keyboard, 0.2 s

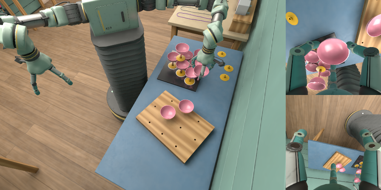R -446 566 458, 0 100 0, 67 0 75, 142, tips 0 -82 147, 71 41 147, -71 41 147. L 276 749 628, 0 100 -1, -27 -1 -96, 76, tips 0 45 146, 40 -23 146, -40 -24 146. Base. Camera 952, -6 84 54, 100 8 0

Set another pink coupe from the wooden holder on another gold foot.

L> d33 f5 w36 q3 x15
